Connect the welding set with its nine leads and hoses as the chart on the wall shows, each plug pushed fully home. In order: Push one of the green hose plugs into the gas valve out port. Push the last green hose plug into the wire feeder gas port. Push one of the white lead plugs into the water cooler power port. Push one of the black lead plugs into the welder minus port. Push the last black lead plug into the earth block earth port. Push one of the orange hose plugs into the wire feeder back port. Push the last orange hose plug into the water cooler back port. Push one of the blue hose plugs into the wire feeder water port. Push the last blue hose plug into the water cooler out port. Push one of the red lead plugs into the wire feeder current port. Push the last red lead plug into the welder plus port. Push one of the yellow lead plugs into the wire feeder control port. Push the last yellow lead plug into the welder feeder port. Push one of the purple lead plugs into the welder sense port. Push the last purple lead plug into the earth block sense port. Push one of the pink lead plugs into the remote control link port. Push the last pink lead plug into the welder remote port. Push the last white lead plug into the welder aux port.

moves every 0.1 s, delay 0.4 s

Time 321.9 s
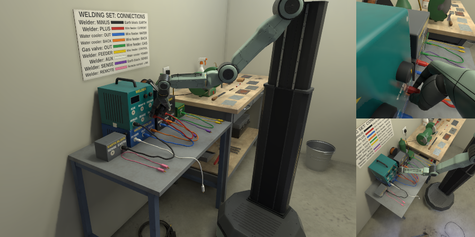C522 R461634604445584495551537578005t519541648i521575650m508554576r486552567e564563571

hold
hold
R500500501
hold
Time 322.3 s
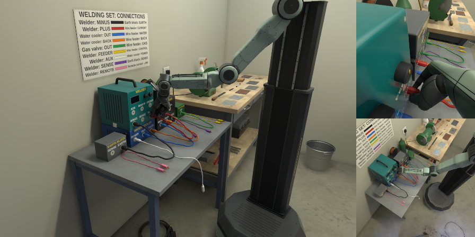C522 R462634604445583495550538578005t519540648i521575650m508554576r486552567e565564570

hold
R501500500
hold
R501500499
R502500499
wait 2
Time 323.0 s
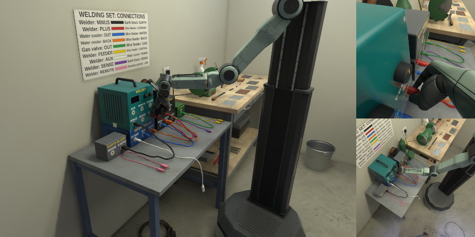C522 R462634604445583495550538578005t520540648i521575650m508554576r486552567e566564570

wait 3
Rt502520493i504478493
Rt500499500i500499500
Ri500501500
hold
Rt500500499i500500499
Ri499500500
Rt499496500i499504500m500500501r500500501
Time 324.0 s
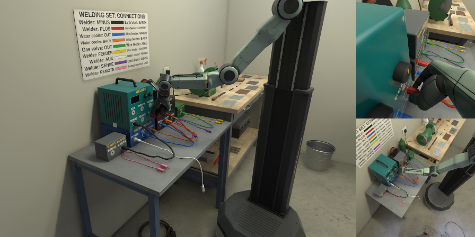C522 R462634603445583495550538578007t521538648i521576651m508554576r486552567e566565570

Rt499491501i499507500m500499506r500498505
Rt499492501m500499505r501497508
Rt500496501i500502500m500499509r501497508
Ri500499500m500500505r500499506
Rm500501505r500500504
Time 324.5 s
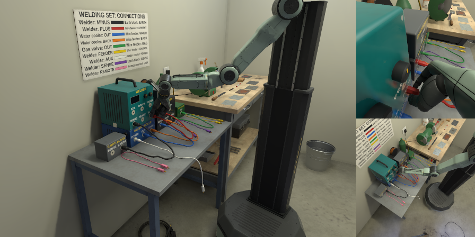C522 R462634603445583495550538578012t520536648i520579650m508554576r486551568e566565570

R501498500m500500503
R504496500m500500503r500500502
R507491498
R511483496m499500502
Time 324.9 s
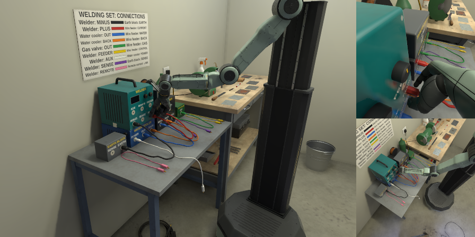C522 R462634603445583495550538578019t520530649i520583650m508553585r486548577e566565570

R514473492
R517464488
R519459485
R521457483
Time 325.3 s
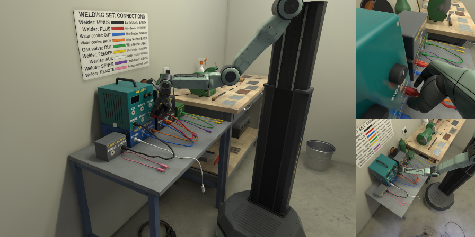C522 R464631603444583495550538578019t520530649i520583650m508553588r486548580e570568570

R526464485
R533477489500501499500
R541494495500502499500
R549510502500503499500
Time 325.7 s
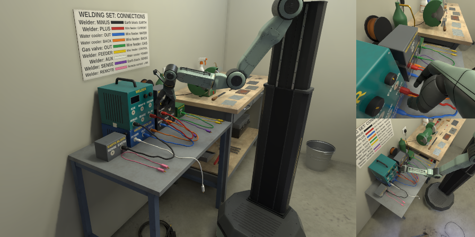C522 R472615597444583495550538578019t520530649i520583650m508552589r486548580e577572567

R553522509500504498500
R551528516500504498500
R545532524500504498500
R539535532500505497500
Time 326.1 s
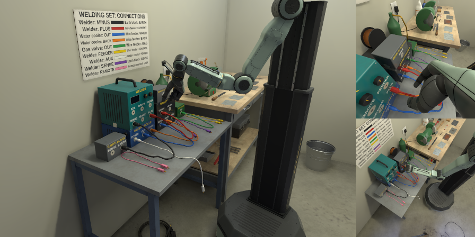C522 R488608593445583496551538577019t520530649i520583650m508552589r486548580e591579565

R533536536500506497500
R530536538500507498500
R526534536500506498500
R521529531501505498500
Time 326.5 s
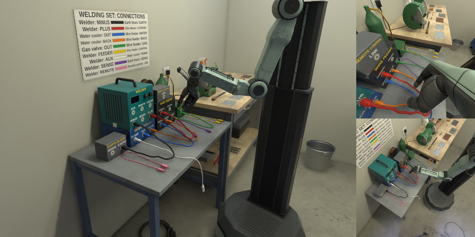C522 R509620601447585499557536574019t520530649i520583650m508552589r486548580e610584566

R515522523501504498500
R510514515
R505508508
hold
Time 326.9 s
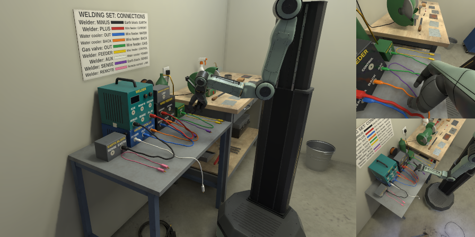C522 R522636617449586503564535568019t520530649i520583650m508552589r486548580e617585567

hold
R500499500500501500500
hold
hold
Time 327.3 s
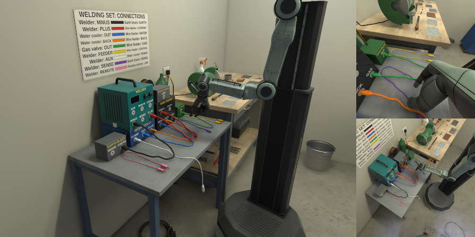C522 R526641622451587505566534567019t520530649i520583650m508552589r486548580e618585567

hold
Rt499496501i499506501
Rt499483502i498520502
Rt500468501i499533500
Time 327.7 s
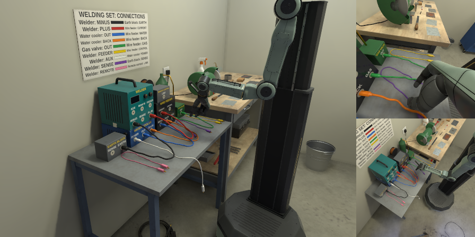C522 R526641622451587505567534566019t520530649i520583650m508552589r486548580e618585567

Rt500464498i500534497
Rt501474496i501522496
hold
hold
hold
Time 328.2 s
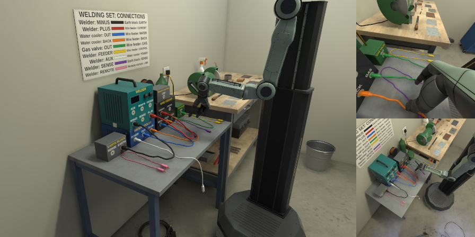C522 R526641622451587505567534566056t519506651i519609652m507553589r486548580e618585567

hold
R505501505500503499500t500507501i500498500
R511501512499506498500t500511501i500494500
R520501522499511496500t500513501i500492500
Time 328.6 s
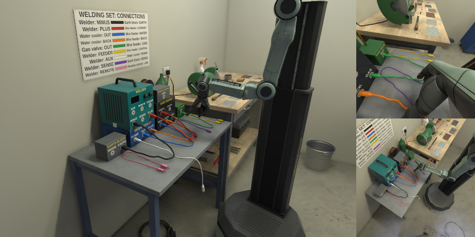C522 R526641622451587505567534566080t520488648i520621650m507553589r486548580e618585567

R529501530498517494500t500512500i500493499
R537501537497522492500t500511500i500493499
R541501541496526491500t500510499i500491500
R542499541495527491500t500510494i500490496
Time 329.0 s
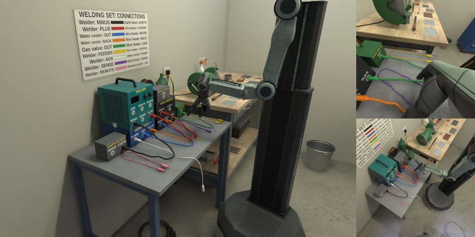C522 R530641626453588507572533561068t520496649i520615651m507553589r486548580e617585568

R541500540494527491500t500510487i500489490
R537505535494525492500t500503493i500495493
R531511528495520493500t499499499i500496492
R522517519496514495500t500501497i500498495
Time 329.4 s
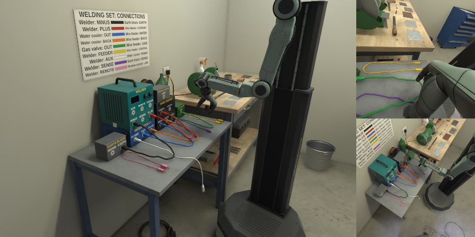C522 R548642642467593516591527531049t520510648i520604650m507553589r486548580e612584575

R513520511498509497500t501504494i501497493
R506518505t500503495i500500498
R502513501i500501500
R500507500500500500500
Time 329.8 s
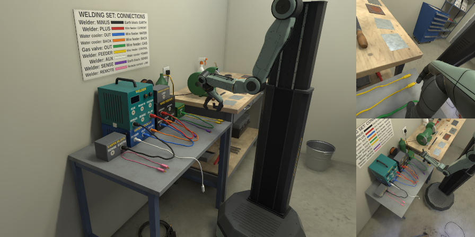C522 R564646656482597516598519497039t520516641i520594640m507553589r486548580e606581585

hold
Rt500499500
hold
hold
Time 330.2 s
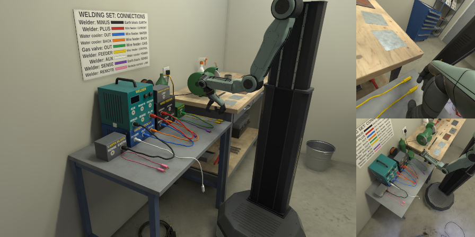C522 R566653658484598516598517491035t520519635i520594636m507553589r486548580e605580587

R500508502
R500517505
R500524507
R500527507
R500522505
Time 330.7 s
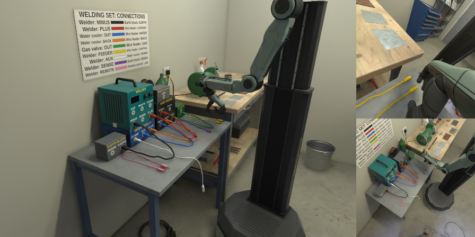C522 R566653658484598515598517491036t520519635i520594636m507553589r486548580e604580588

R500516502
R500510500
R500506499
R499503497
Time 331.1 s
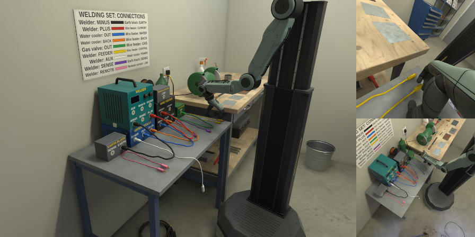C522 R566664661484598515598517491036t520519635i520594636m507553589r486548580e601578592

R497501495
R495500493
R494500490
R493500488
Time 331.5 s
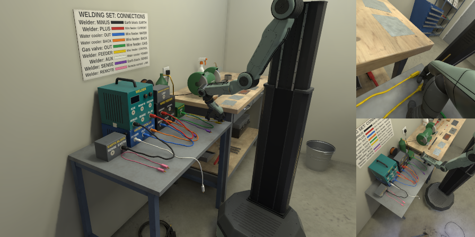C522 R566668661484598515598517491036t520519635i520594636m507553589r486548580e600578593

R493498488
R495491492
R497484497
R499482499
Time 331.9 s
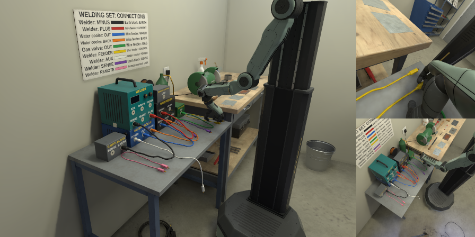C522 R563668658484598516598517491036t520519635i520594636m507553589r486548580e600578591

R501483500
R501490501
R500497501
hold
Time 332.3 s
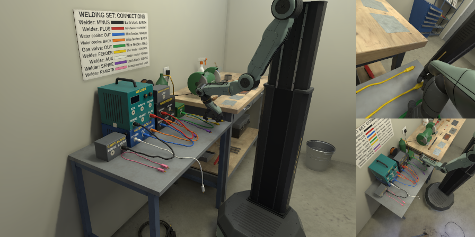C522 R561663655484597516598517491036t520519635i520594636m507553589r486548580e601579588

hold
hold
R506497497
R512493494
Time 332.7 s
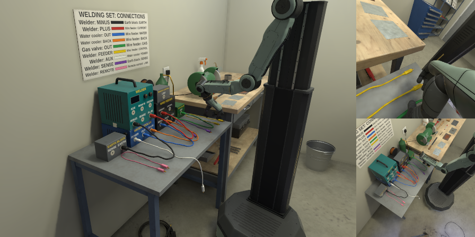C522 R562660655484598515598517491036t520519635i520594636m507553589r486548580e602579588

R521489489
R530486485
R537484482
R541484480
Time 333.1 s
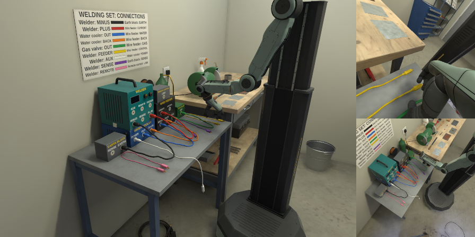C522 R563659654484598515598517491036t520519635i520594636m507553589r486548580e604581586

R542486479
R541488479
R535490482
R530492485
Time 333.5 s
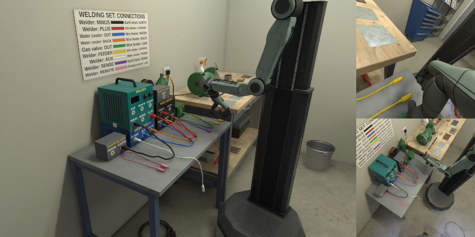C522 R577652647484597515598518492036t520519635i520594636m507553589r486548580e618585574

R521495489
R513497493
R506498497
hold
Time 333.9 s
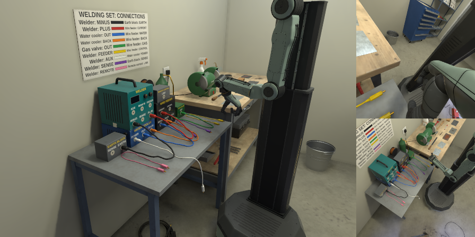C522 R593647638483597515598518492036t520519635i520594636m507553589r486548580e630586562

hold
hold
hold
B496500500
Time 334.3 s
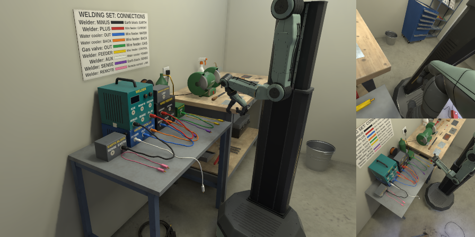C522 R598646635484597516598518491036t520519635i520594636m507553589r486548580e632586559

B486500500
B473500500
B462500500
B454500500
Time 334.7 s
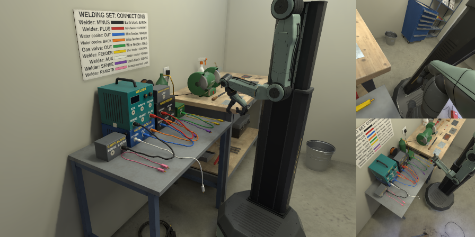C522 R598646635484598516598517491036t520519635i520594636m507553589r486548580e633586560

B451500500
B454500500
R499500499 B462500500
B474500500
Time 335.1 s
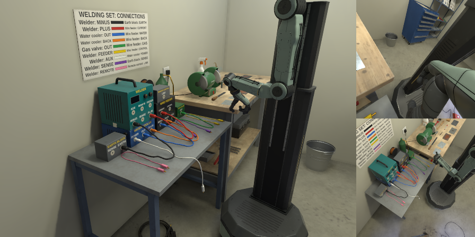C522 R609646647484598516598517491036t520519635i520594636m507553589r486548580e643586571

B488500500
B497500497
B500500490
B500500482
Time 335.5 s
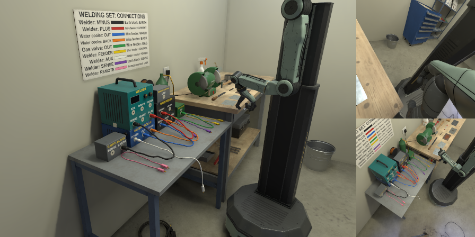C522 R621646659484598515598518491036t520519635i520594636m507553589r486548580e655586583

B500500474
B500500466
R501500501 B500500459
B501500453
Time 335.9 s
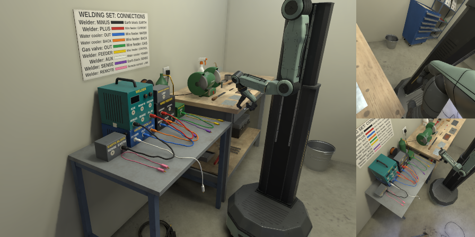C522 R622646660485598516598517489036t520519635i520594636m507553589r486548580e655586584

B501500448
B500500443
B500500439
B500500436
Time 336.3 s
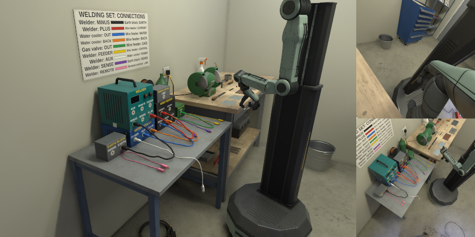C522 R630646665487598517596517477036t520519635i520594636m507553589r486548580e653586585

B500500435
B500500434
B500500435
B500500436
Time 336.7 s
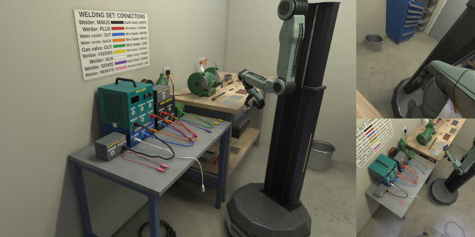C522 R642646671490598520590517460036t520519635i520594636m507553589r486548580e650586588

B500500438
B500500441
B500500446
B500500451
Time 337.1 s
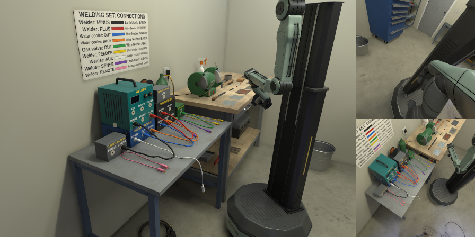C522 R656646674494598521580517443036t520519635i520594636m507553589r486548580e647586591

B500500456
B500500463
B500500470
B500500478
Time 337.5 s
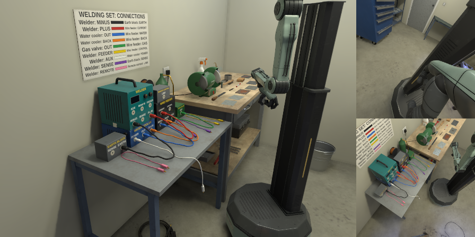C522 R668646674498598522569517430036t520519635i520594636m507553589r486548580e645586594

B500500486
R499500500
hold
hold
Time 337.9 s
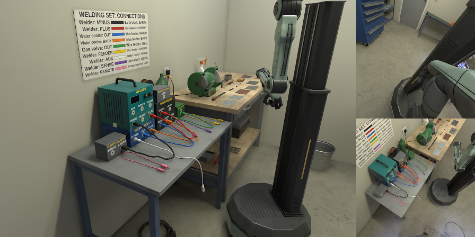C522 R675646674500598522562517424036t520519635i520594636m507553589r486548580e645586596

hold
R498498504501497500500t501503495i501496495 B500500500
R495495509502492500500t502507494i502493494
R491492515503486501500t502510495i502491495
R487490521504481502500t501510497i501490498
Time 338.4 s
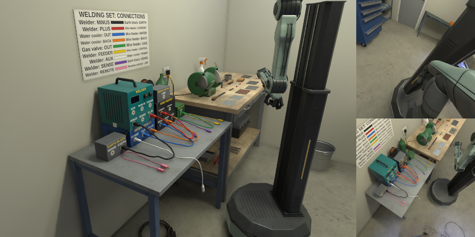C522 R676646674500598522561517423036t520519635i520594636m507553589r486548580e645586597

R483489524504477502500i501495500
R479489523503473503500t500504500i500496500
R476492518499472504500t500496500i500495499
R473495513495472504500t501503498i502488496m501500497r500500497
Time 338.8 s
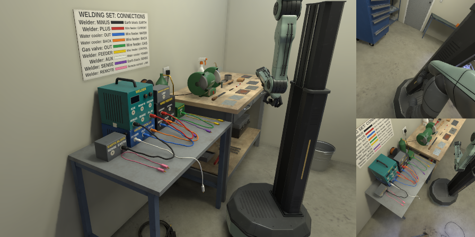C522 R673643679496597525572520434023t522527629i522586631m507553589r486548580e645586596

R471496508493472503500t500499500i500499500m501500500r500501500
R469495505492472502500t500503500m500500501r500500501
R467491504493472502500t500501501
R466486504495472501500
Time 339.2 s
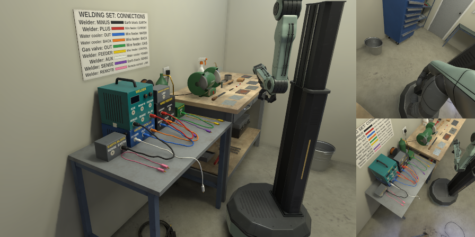C522 R663639688482596520591524468017t522530629i523579630m507552589r486548580e645586597

R465483504498471501500i500501500
R463482505499470501500
R463485505500470501500
R463490505500471501500
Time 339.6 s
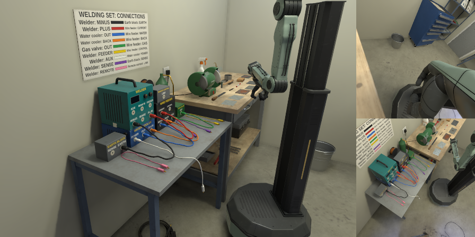C522 R648636690475597500597525506014t522533629i523579630m508552589r486548580e646586600

R464495504500471501500
R466499503500470501500
R469501501500470501500
R472501499500471501500
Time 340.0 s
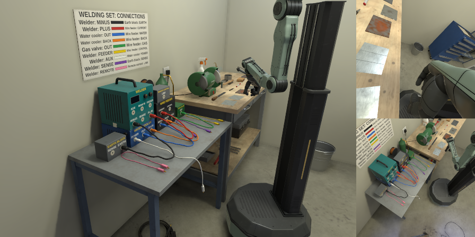C522 R632629692478597487584525548014t522533629i523580630m508552590r486548580e646586601

R474501497500471502500
R476501496500471502500
R477501496501471501500
R477501496501471501500
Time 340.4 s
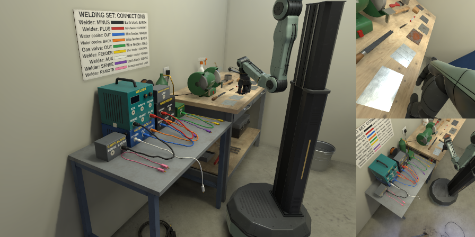C522 R618629693487597478554526580014t522533629i523580630m508552590r486548580e646586602

R477501496500471503500
R477501496499471505500
R478501496498473508500
R478501495496474510500
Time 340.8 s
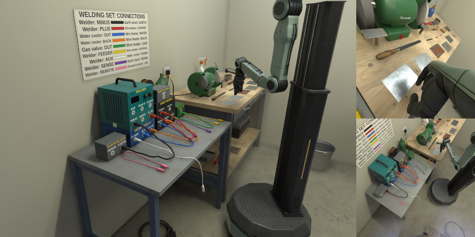C522 R608629691498597475513526596014t522533629i523580630m508552590r486548580e646586601

R478501492496473510500
R479502488496473509500
R480501483496473506500
R481501479497472504500
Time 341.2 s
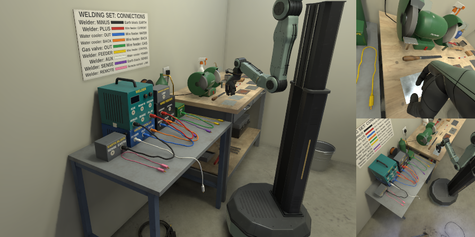C522 R598629690502596473469527591014t522533629i523580630m508552590r486548580e645586603

R483501477498471502500
R485501477499471501500
R487501479499471501500
R489503480499470500500
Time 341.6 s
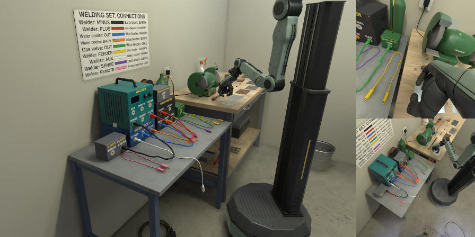C522 R588630683505595469432526568014t522533629i523580630m508552590r486548580e643586607

R488506481499470500500
R487511479498471500500
R486517476498471501500
R485521475498471501500
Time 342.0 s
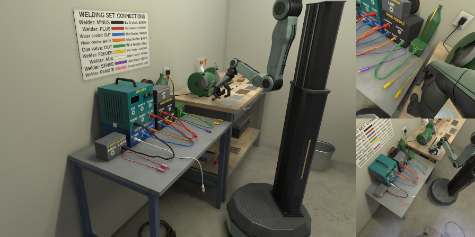C522 R582631674518595473408526531014t522533629i523580630m508552590r486548580e641585611

R486522475496472502500
R487522477493473505500
R489520482490475506500
R491519486487477506500
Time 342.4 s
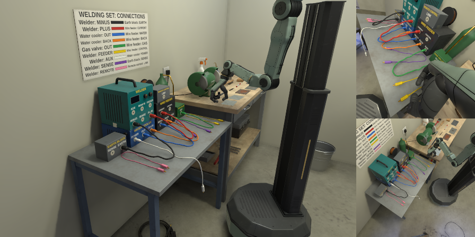C522 R576637665528595483404526487014t522533629i523580630m508552590r486548580e637585614

R494521489486481506500
R495524492488485505500
R497525494492489503500
R498524496495493501500
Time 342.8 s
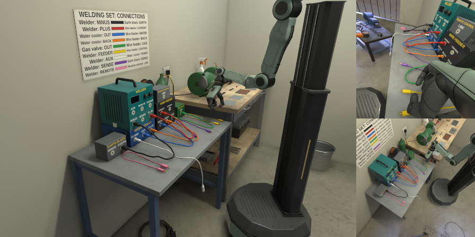C522 R570646656528595484417516447014t522533629i523580630m508552590r486548580e630583621

R500520499
R500513500
R500507500
hold
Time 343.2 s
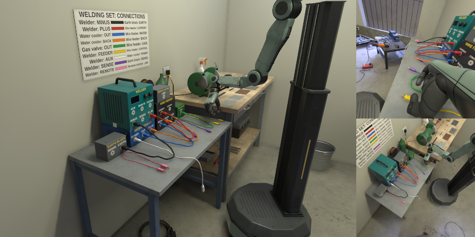C522 R568657652527593475430501429014t522533629i523580630m508552590r486548580e623580630

hold
hold
hold
R500504500
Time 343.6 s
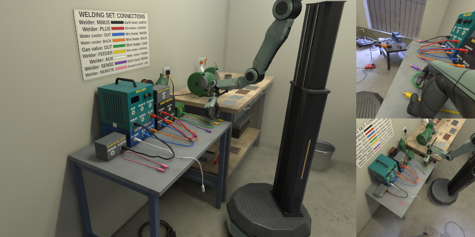C522 R568662652527593474431500428014t522533629i523580630m508552590r486548580e621579631

R501509500
R501514501
R501517501
R500516500
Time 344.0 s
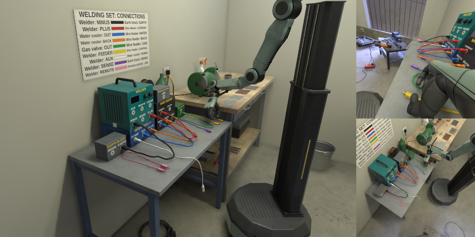C522 R568662652527593474431500428014t522533629i523580630m508552590r486548580e621579631

R500514500
R500510500
R500505500
R500502500
